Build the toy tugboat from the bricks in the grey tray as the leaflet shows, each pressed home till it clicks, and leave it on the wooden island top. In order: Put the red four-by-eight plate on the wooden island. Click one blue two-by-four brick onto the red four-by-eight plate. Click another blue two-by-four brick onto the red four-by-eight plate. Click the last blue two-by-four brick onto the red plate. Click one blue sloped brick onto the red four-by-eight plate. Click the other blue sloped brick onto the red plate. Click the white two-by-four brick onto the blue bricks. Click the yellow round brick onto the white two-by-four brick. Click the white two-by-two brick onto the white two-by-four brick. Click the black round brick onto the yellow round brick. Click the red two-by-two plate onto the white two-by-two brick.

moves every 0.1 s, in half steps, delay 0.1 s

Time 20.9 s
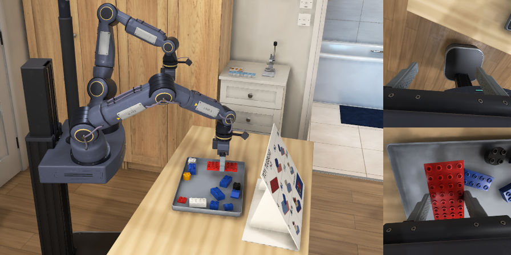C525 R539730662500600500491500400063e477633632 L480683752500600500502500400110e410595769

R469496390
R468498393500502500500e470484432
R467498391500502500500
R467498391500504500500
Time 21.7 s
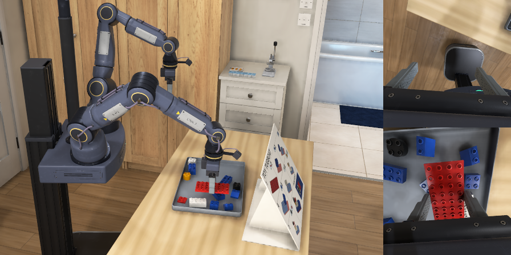C525 R526729616500600500489500401063e462625606 L480683752500600500502500400110e410595769

R469502395498502501500
R468508393498502501500
R472514398500504500500
R473526410
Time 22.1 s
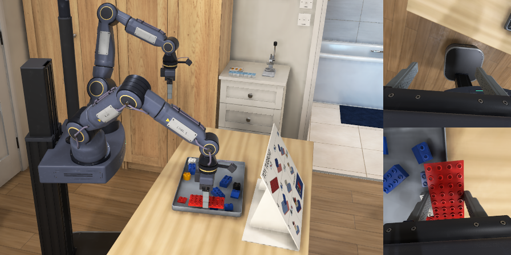C525 R520730594500600500487500401063e456625597 L480683752500600500502500400110e410595769

R478538431
R485540454
R493536477
R498526492
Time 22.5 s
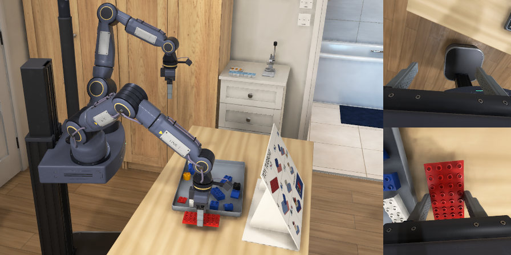C525 R515738578500600500486500401063e455630590 L481683752500600500502500400110e410595769

R498516501
R498508501
R498504501
R498502501500502500500
